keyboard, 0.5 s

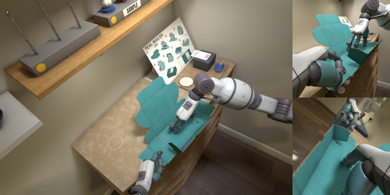R 82 842 545, -10 99 11, -77 -1 -64, 119, tips 22 -10 151, 30 127 154, 5 131 154. L -56 843 296, 42 85 31, 13 28 -95, 0, tips 44 -95 117, 41 -136 150, 7 -50 80. Base. Camera 1722, -11 74 66, 99 14 0

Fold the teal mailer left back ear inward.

R> index 0 1 0 middle 0 -1 1 L> a28 r7 w9 k6 q14 l12
